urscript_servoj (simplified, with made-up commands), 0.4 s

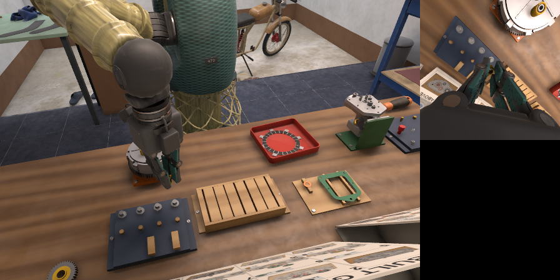R joints 129 33 43 76 -53 -79 2, 879 -301 124, 1 0 -100, -40 92 0, 12. Torso joints 456. Base. Camera 1267 -307 529, -73 19 -65, 29 96 -4
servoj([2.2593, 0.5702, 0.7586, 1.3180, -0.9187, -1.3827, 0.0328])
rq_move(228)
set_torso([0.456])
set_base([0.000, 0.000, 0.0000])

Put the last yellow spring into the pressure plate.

servoj([2.3762, 0.7361, 0.7989, 1.6178, -1.0001, -1.4094, -0.3105])
rq_move(236)
set_base([0.000, 0.000, 0.0006])
